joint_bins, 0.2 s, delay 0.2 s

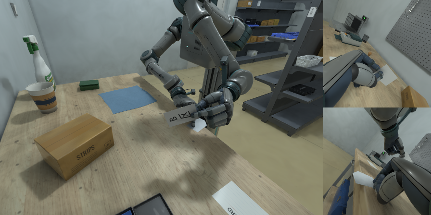R joints 55 1 91 87 3 19 -136, 393 348 6, 17 61 -77, 22 74 64, 0, tips 22 45 80, 18 50 119, 6 36 87, -9 31 78, -19 32 71. L joints 122 -13 -49 132 -37 93 98, 501 455 154, 92 -28 -28, -30 -95 -5, 0, tips 22 -49 119, 21 -59 122, 6 -36 86, -9 -31 78, -20 -32 71. Torso joints 830. Camera 754 708 383, -45 -73 -52, -86 51 3

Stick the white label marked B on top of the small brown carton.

127 128 128 127 128 127 128 0 128 128 128 128 128 128 128 128 128 128 128 128 128 128 128 131 133 139 116 132 134 89 0 128 128 128 128 128 128 128 128 128 128 128 128 128 128 128 129
